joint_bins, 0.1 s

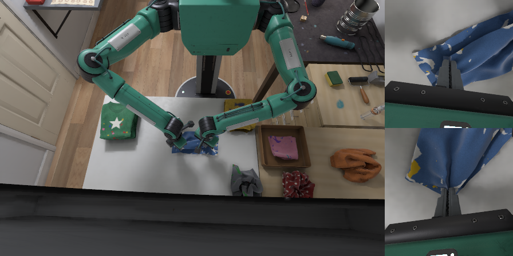R joints 100 34 -123 101 -91 60 -71, 593 -182 44, 7 0 -100, 69 72 5, 3. L joints 87 11 -104 87 83 -74 -139, 587 -35 44, 7 0 -100, -60 -80 -4, 2. Torso joints 596. Base. Camera 865 -86 970, -37 -2 -93, -2 100 -1

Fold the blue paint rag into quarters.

125 126 129 122 133 129 122 4 126 126 128 123 131 128 123 2 128 128 128 128
